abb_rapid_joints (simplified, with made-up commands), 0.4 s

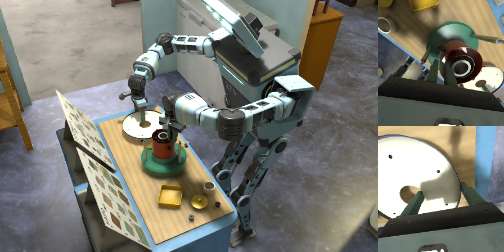R joints 94 56 -94 97 81 -75 42, 478 -332 62, 0 1 -100, 0 -100 -1, 90. L joints 117 19 -104 98 -83 78 -70, 455 43 187, 2 -1 -100, 53 -85 2, 14. Torso joints 473. Base. Camera 937 1118 1247, -36 -68 -64, -89 45 2
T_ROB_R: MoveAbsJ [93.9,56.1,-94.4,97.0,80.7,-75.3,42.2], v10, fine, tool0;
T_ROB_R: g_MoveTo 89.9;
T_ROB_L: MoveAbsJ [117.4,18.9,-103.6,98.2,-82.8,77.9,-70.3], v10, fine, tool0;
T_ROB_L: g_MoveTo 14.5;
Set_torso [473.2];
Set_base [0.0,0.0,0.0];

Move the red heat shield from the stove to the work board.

T_ROB_R: MoveAbsJ [94.1,56.2,-94.1,96.8,81.1,-75.5,41.9], v10, fine, tool0;
T_ROB_R: g_MoveTo 80.0;
T_ROB_L: MoveAbsJ [116.9,18.7,-104.0,97.7,-82.7,77.8,-70.6], v20, fine, tool0;
T_ROB_L: g_MoveTo 14.6;
Set_torso [472.1];
Set_base [0.0,-0.1,0.0];
